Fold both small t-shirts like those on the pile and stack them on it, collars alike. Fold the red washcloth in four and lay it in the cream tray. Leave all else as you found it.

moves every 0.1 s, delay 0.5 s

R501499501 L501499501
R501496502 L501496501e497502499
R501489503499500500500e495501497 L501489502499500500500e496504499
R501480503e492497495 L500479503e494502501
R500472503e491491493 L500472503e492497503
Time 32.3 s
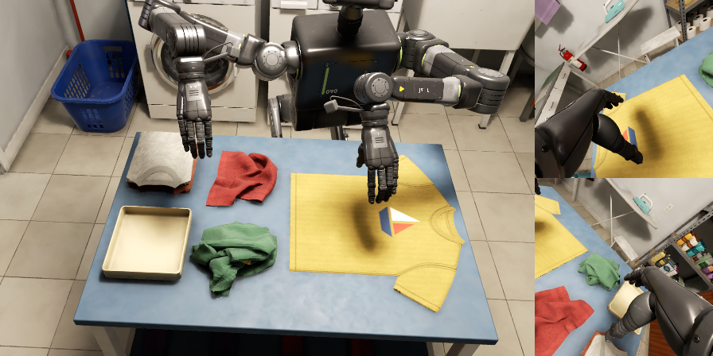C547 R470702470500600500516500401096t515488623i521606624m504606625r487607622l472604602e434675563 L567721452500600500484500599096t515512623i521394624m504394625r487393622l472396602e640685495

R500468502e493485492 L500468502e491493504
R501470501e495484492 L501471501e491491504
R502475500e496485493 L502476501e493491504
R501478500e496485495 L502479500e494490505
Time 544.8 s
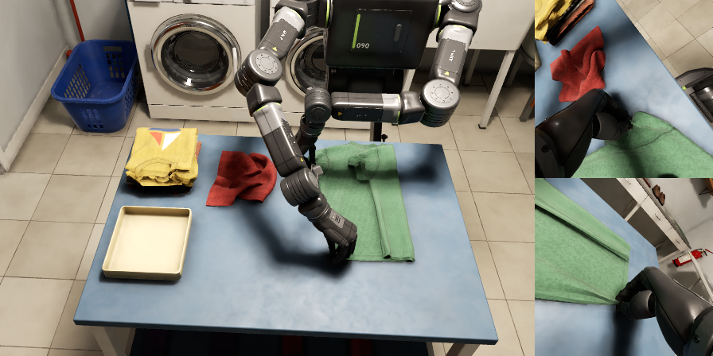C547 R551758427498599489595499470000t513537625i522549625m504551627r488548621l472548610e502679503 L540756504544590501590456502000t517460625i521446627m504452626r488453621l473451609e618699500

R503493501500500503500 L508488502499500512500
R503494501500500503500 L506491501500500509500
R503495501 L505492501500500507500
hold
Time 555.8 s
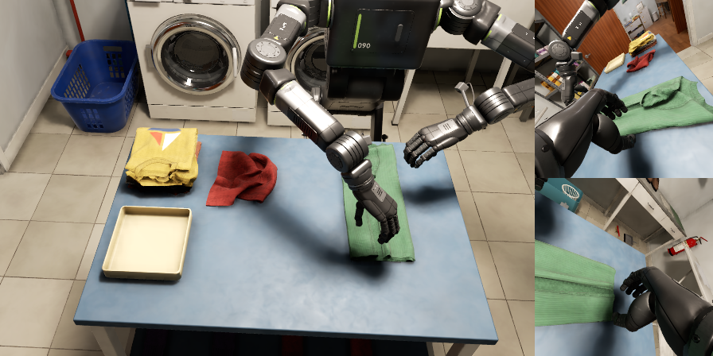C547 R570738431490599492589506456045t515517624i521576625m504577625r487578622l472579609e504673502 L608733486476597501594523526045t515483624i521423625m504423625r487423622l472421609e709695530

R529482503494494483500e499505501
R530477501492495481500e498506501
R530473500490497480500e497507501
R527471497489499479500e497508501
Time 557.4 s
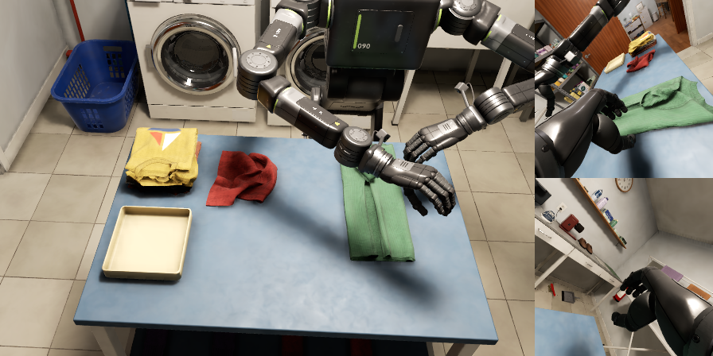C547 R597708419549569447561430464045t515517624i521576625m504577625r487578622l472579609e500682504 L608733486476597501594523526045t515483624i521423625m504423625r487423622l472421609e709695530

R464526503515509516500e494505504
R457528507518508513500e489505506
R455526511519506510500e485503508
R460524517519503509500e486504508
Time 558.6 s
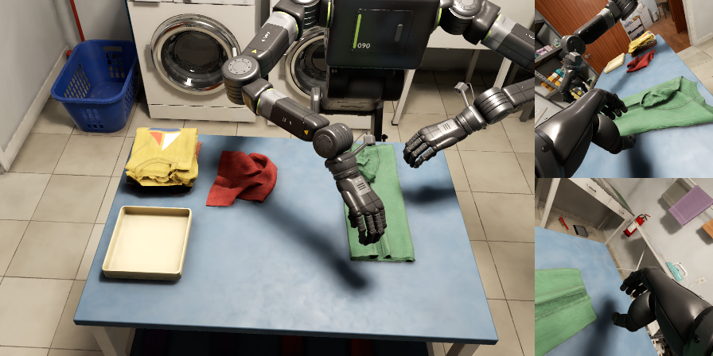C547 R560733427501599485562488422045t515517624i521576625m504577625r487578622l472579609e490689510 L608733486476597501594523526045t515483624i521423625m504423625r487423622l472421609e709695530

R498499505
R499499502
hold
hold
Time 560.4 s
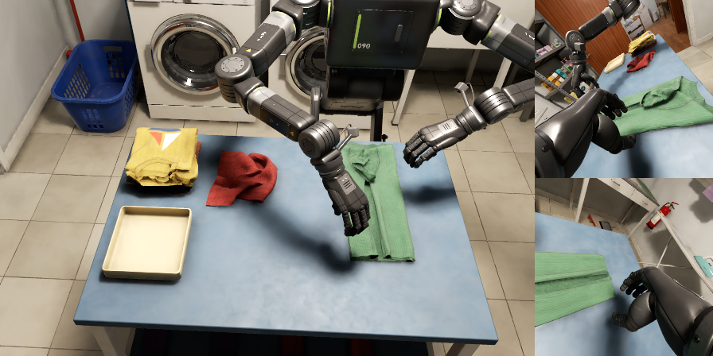C547 R556736435500600500568500426045t515517624i521576625m504577625r487578622l472579609e487690512 L608733486476597501594523526045t515483624i521423625m504423625r487423622l472421609e709695530

L500500462501488493500
L499500457501487493500
L498500456501487493500e478494475
L497501457501488494500
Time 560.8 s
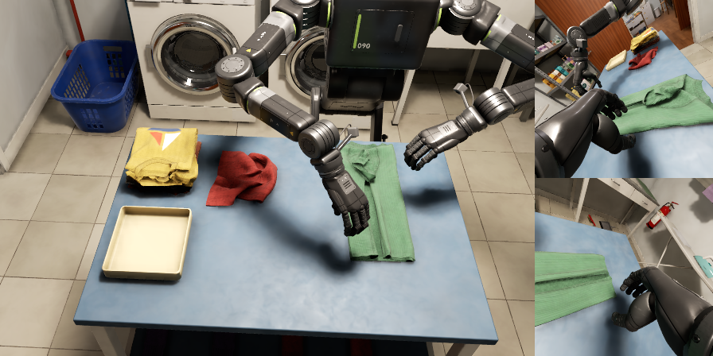C547 R555736435500600500568500426045t515517624i521576625m504577625r487578622l472579609e487690512 L609733482479598500593520531045t515483624i521423625m504423625r487423622l472421609e707695527

L497502456501488494500
L495505456501489495500
L494507457500489495500
L493507461500491496500
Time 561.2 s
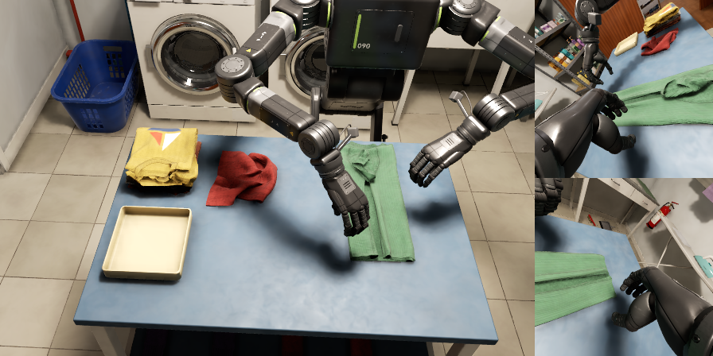C547 R555736435500600500568500426045t515517624i521576625m504577625r487578622l472579609e487689512 L609734464489599500588510547045t515483624i521423625m504423625r487423622l472421609e700694518

L493507467500492497500
L494506475499494498500
L495504482499495498500
L497502489
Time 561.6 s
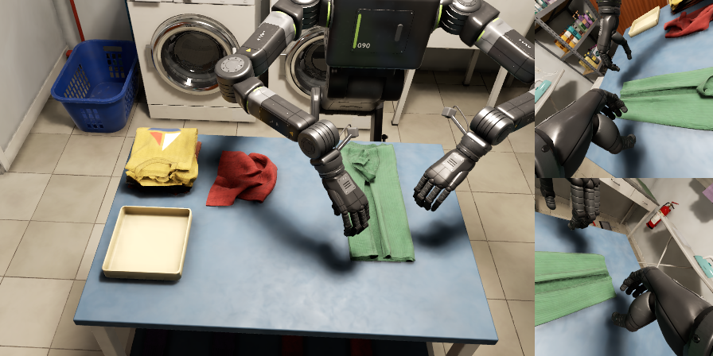C547 R555736435500600500568500426045t515517624i521576625m504577625r487578622l472579609e487689512 L607736447496600500580503560045t515483624i521423625m504423625r487423622l472421609e690693509

L499500496
hold
hold
hold
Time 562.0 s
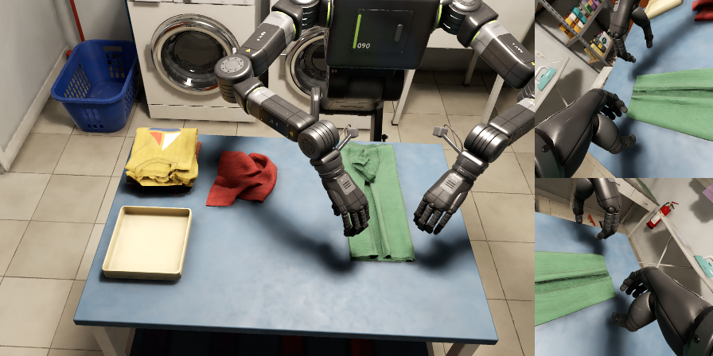C547 R555736435500600500568500426045t515517624i521576625m504577625r487578622l472579609e487689512 L605738437499600500575500566045t515483624i521423625m504423625r487423622l472421609e681694504

hold
hold
L501498501
hold
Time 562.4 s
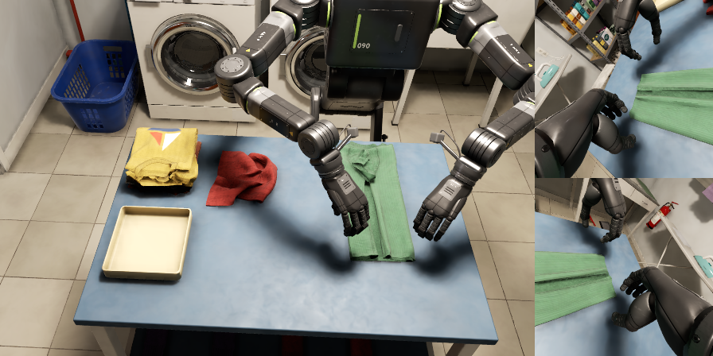C547 R555736435500600500568500426045t515517624i521576625m504577625r487578622l472579609e487689512 L605739435500600500574500568045t515483624i521423625m504423625r487423622l472421609e680694503

hold
L500499501
hold
Rt500502500r500499500l500499500 L499499500t500499500r500501500l500501500
R502501500t500501500i500499500m500499500 L498501499t501495500i500502500m500501500
R504504498 L496503497t500499500i500501500
R506509496 L494506495t500495500i500502500m500502500
R507512494 L493509493t500501500i500500501m500501500e489501495
R508516493 L491512492
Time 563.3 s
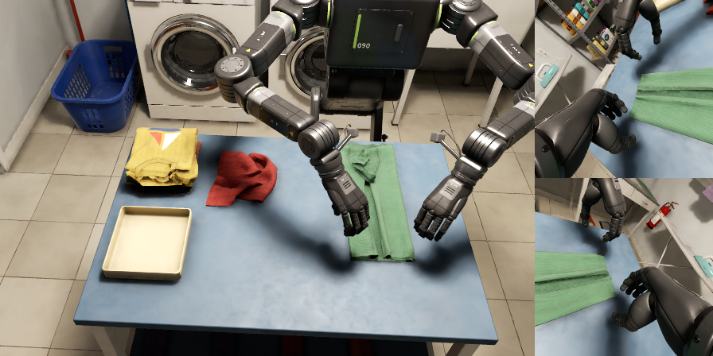C547 R555736435500600500568500426045t515517624i521576625m504577625r487578622l472579609e487689512 L605739434500600500574500568045t515483624i521423625m504423625r487423622l472421609e680694503

R509519492 L490515492
R508522493 L490518492i500500499
R507522494500500500500 L492520493t500501500
R506523496 L494521495
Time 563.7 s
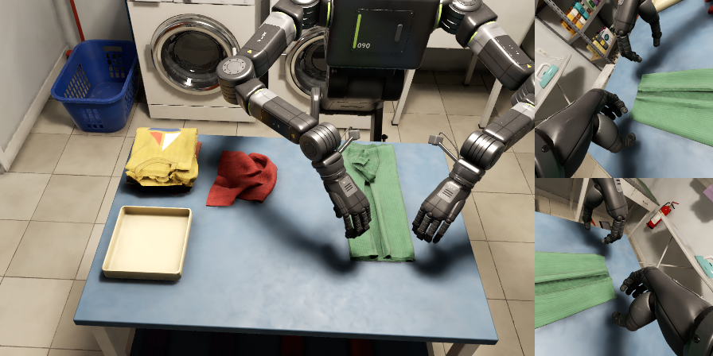C547 R557739434500600500568500426043t515518624i521576625m504576625r487577622l472579609e490691510 L603741433500600500574500568040t515479624i521425625m504425625r487424622l472422609e677694502

R505522498 L496521497
R503520499 L497519499
R501517500 L499516501
R500512500 L499512501
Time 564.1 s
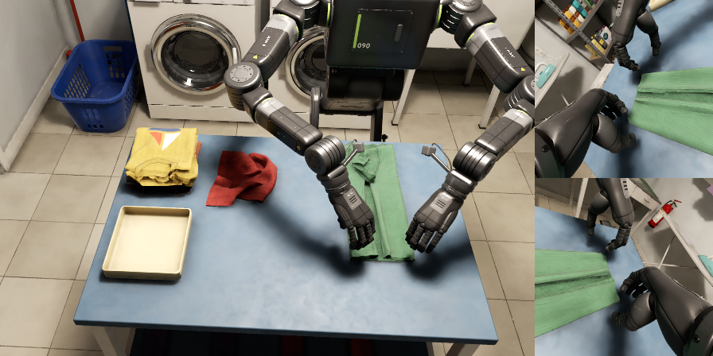C547 R560746431500600500568500426043t515518624i521576625m504576625r487577622l472579609e495695509 L599747429500600500574500568042t515481624i521424625m504425625r487424622l472422609e672697500

R500508501 L499509501
R500504501
Lm500499500
R500502501i500500501 Li500499501
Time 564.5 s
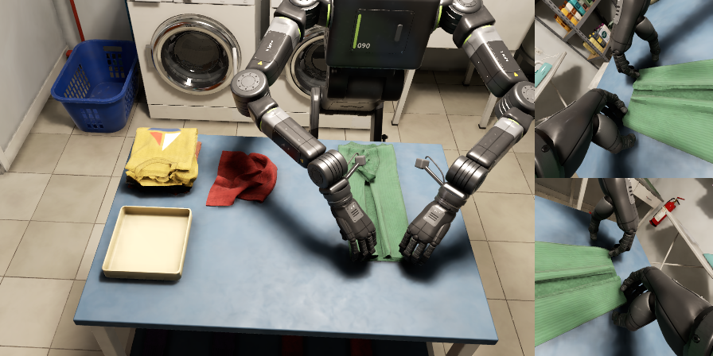C547 R562755430500600500568500426043t515518624i521576625m504576625r487577622l472579609e498699508 L598755428500600500574500568042t515482624i521424625m504425625r487424622l472422609e669701501

hold
hold
Ri500499500r500499500 Li500499501m500499501l500501500
Rt500505500i500494500m500496500r500494500l500496500 Lt500495500i500504500m500504500r500505500l500505500
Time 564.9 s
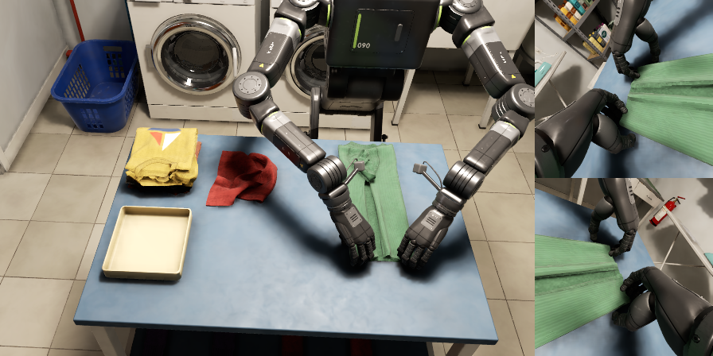C547 R562758429500600499568500426043t515518624i521575625m504576625r487577622l472579609e498700509 L598758428500600500574501568042t515482624i521425625m504425625r487424622l472422609e668702501

Li500505500l500505500
Rt500505500m500496500r500494500l500495500 L501503502i500505500m500505500r500505500l500505500
Rt500504500i500494500m500496500r500494500l501495500 Lt500496500i500505500m500505500r500505500l500505500
Rt500504500i500494500m500496501r500494500l501495500 Li500505500m500505500r500505500l500505500
Rt500504500i500494500m500496501r500494500l500495500 Lt500496500i500506500m500505500r500505500l500505500
Rt500504500i500493499m500495500r500494500l500495500 Lt500496500i500506500m500505500r500505500l500505500
Rt500504500i500492500m500494500r500494500l500495500 Lt500496500i500506500m500505500r500505500l500505500
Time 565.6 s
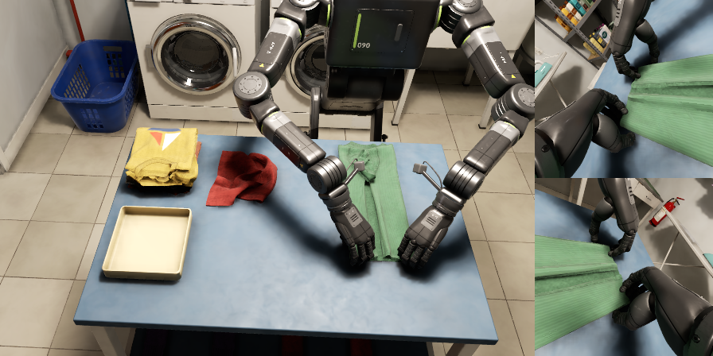C547 R562758429501600499568499426034t515522624i521571626m504572625r487571622l472574609e498700508 L597758427499600499574501568034t515478624i521428625m504428625r487429622l472427609e668702501

Rt500505500m500494500r500494500l500495500 Lt500496500m500505500r500505500l500505500
Rt500505500i500498500m500495500r500494500l500495500 Lt500496500i500502499m500505500r500505500l501505500
Rt500505500i500499499m500494500r500494500l500494500 Lt500496500m500505500r500505500l501505500
Rt500505500m500494500r500494500l500494500 Lt500496500m500505500r500505500l500505500
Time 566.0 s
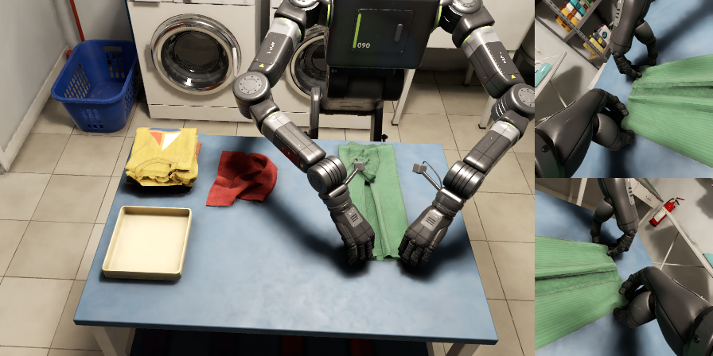C547 R562758429501600499568499426024t515527624i521566626m504566626r487563622l472568609e498700508 L597758428499600499574501567025t515473624i521432626m504434625r487435622l472433609e668702501

Rt500505500m500494499r501494499l500494500 Lt500496500i500501500m500506500r500505500l500505500
Rt499505500m500493499r501494499l500494500 Lt500496500m500506499r500505500l500505500
Rt499505500m500493499l500494500 Lt500495500m500507499r500506500l500505500
Rt500506500m500494500r500497500l500494500 Lt500495500m500506499r500506500l500505500
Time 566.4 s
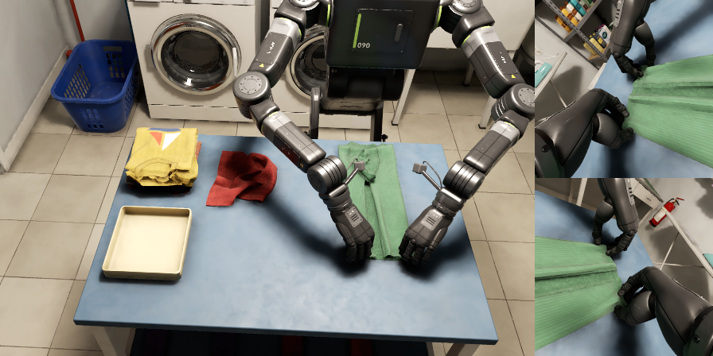C547 R562757429501600499568499426015t515532625i521563626m504561626r487556622l472562609e498700508 L597758428499600499574501567018t515469624i521433626m504440626r487441622l472439609e668702501

Rt500506500m500493499 Lt500495500m500505500r500505500l500505500
Rt500507500m500495499 Lt500495500m500505500
Rt500507499m500498499 Lt500495500
Rt501513495i500493498m501494497r500503500l501502500 Lt499494500
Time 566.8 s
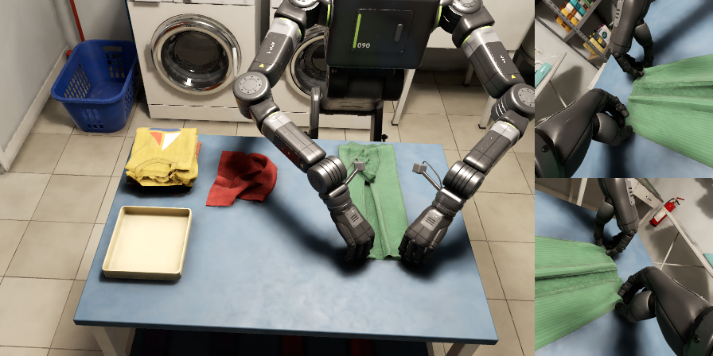C547 R562758429500600499568499426006t515538625i521563626m504554626r488548621l472553610e498700508 L597758428499600499574501567009t515464624i521434626m504446625r487448622l472446609e668702501

Rt503532485i499482494m501487494r500501500l501500500 Lt499494500
Rt505545473i499475490m502482491 Lt500490496i500506498m501504498r500496500l500496500
Rt505545471i499476489m502482491 Lt503471487i500517495m501509495r500498500l500499500
Lt506459475i499525491m502513493
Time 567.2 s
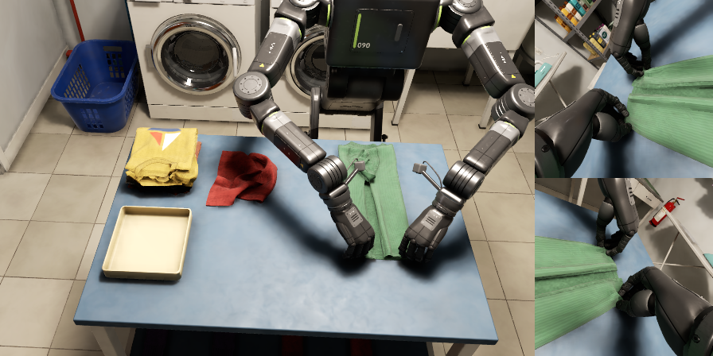C547 R562757429500600499568499426001t515542626i521563626m504552627r488547621l472549610e499700508 L597758428499600499574501567002t516459625i521433626m504451626r487453622l472451609e668702501

Lt505461473i499525490m502512492
Lt506465475m501506496
Lt506475481
Lt505489491i496511495
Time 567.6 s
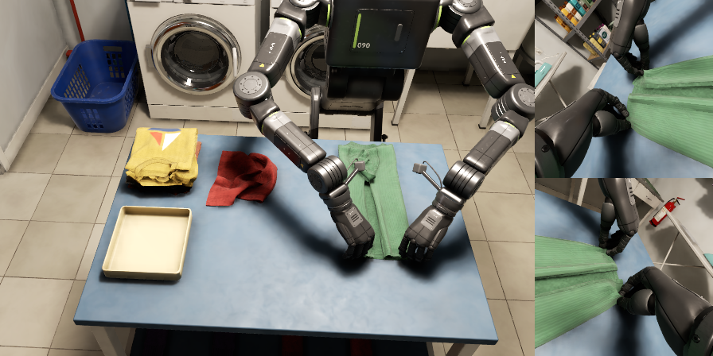C547 R562758429500600499568499426000t515547624i517560625m502550626r488548621l473550610e499700508 L597758428499600499574501567000t516452624i521436625m504452626r487451622l472449609e668702501

Lt504491494i496507497
Li497508497
Lt506491493i499509496
Lt506490492
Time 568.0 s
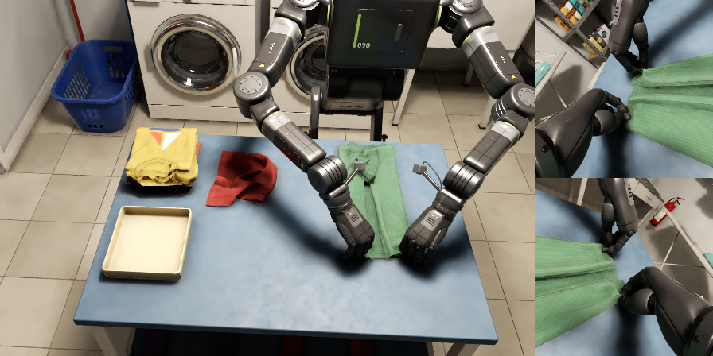C547 R562758429500600499568499426000t516547624i518560625m503550627r488548621l473549610e499700508 L598759428500600500574500568000t516426610i524450620m505463619r487451622l472450609e668702501

Lt506489492i498511495r500501500
Lt505490492
Lt506490492r500501500
hold
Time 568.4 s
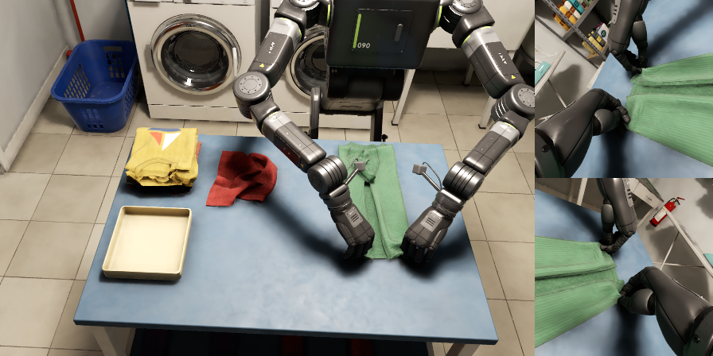C547 R562758429500600499568499426000t516547624i518560625m503550627r488548621l473549610e498700508 L598759428500600500574500568000t515425610i522450621m505462620r487451622l472450609e668702501

Li500511495
hold
hold
Ll500501500
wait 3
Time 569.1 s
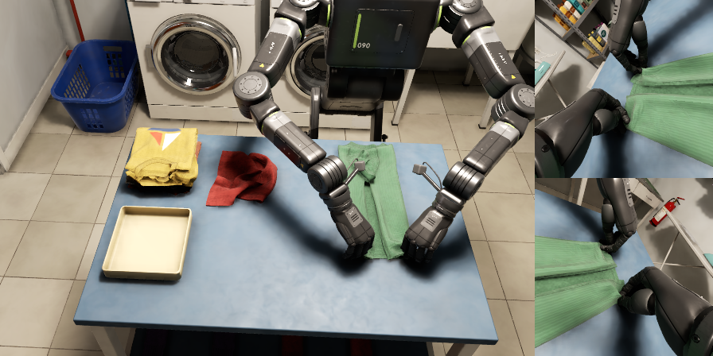C547 R562758429500600499568499426000t516547624i518560625m503550627r488548621l473549610e498700508 L598759428500600500574500568000t514425610i522451621m505462620r487452622l472450609e668702501

hold
R499500503 L500496501
R499497503 L500493502
R499492504 L500488503
R499486504 L501485504
R499480505 L501481505
R499478506 L501479505e506489498
R500480506e494489499 L501480505e506489498
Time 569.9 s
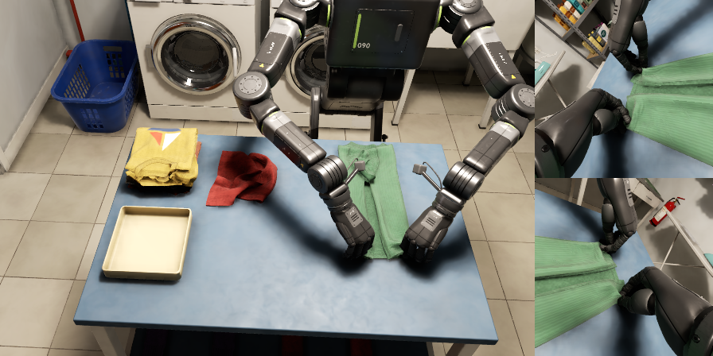C547 R562757430500600500568500426000t516547624i518560625m503550627r488548621l473549610e498700508 L598758428500600500574500568000t515425610i522451620m505462620r487452622l472451609e668702501

R500482504 L501483505
R500486503 L501487504
R500490503 L500489502t501513508i499497502m499492503r500497500l500497500
R500494502 L500494502t500517509i499495502l501496500
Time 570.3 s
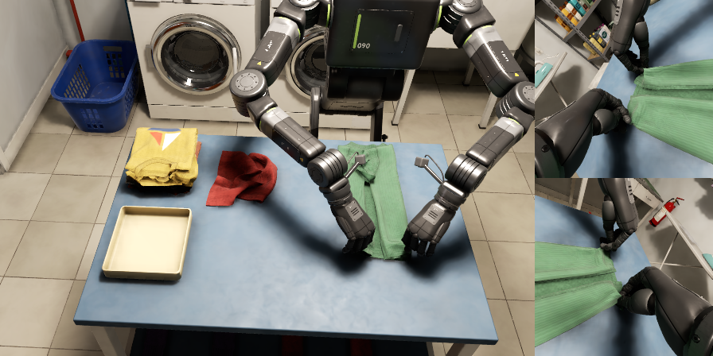C547 R561750431500600500568500426000t516548624i518560625m503550627r488548621l473549610e496697509 L598750429500600500574500568000t515425610i522451620m505462620r487452622l472451609e671699501

Lt501504501i500503498m499496501
Lt501510506i500501499m498495503
Lt499517510i501496501m498493504
Lt498524513i501490503m498492504
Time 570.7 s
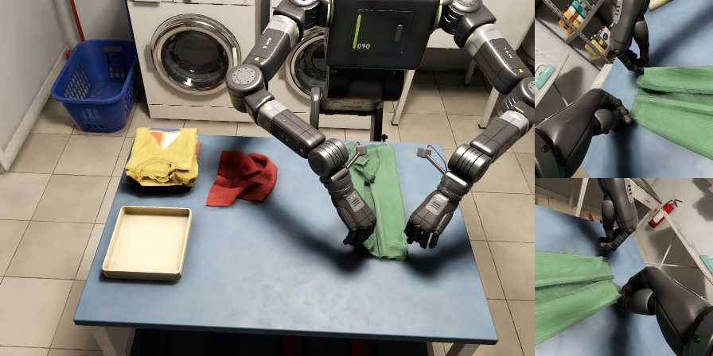C547 R562746432500600500568500426000t516548624i518560625m503550627r488548621l473549610e494694509 L598746430500600500574500568000t515426611i522450621m505462620r487452622l472450609e673696500

Lt498525513i502489503m499492504r500497500l499498500
L500500501t498530512i502484503m498483504r500492500l499492501
L499501501t496542509i502480502m498473504r500477500l497480501
L498502501499500501500t496544506i502479501m499470503r501481500l500480500
